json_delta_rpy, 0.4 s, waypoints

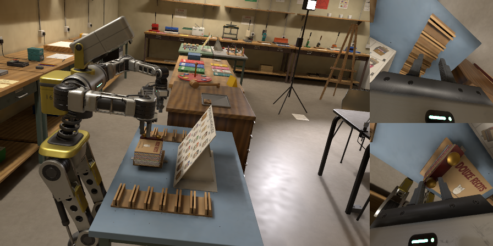R 321 76 127, 0 0 -100, 79 -62 0, 34. L 360 345 173, 0 0 -100, -36 93 0, 40. Base. Camera 507 -1380 742, 0 94 -35, 99 3 10

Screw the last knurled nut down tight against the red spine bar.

{"right": {"position": {"x": 0.1, "y": -1.0, "z": 0.0}, "rotation": {"roll": 0.0, "pitch": 0.0, "yaw": 34.0}}}
